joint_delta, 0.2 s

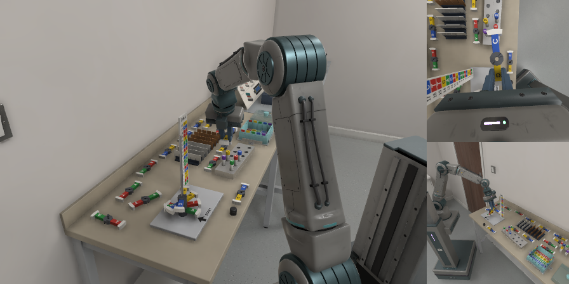R joints 91 20 -4 96 -14 49 44, -26 -552 1037, -22 -26 -94, -76 65 0, 14. Torso joints 471. Base. Camera 392 270 1491, -37 -81 -46, -92 40 2

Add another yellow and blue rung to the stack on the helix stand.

R494445533530518513406486 B500500500
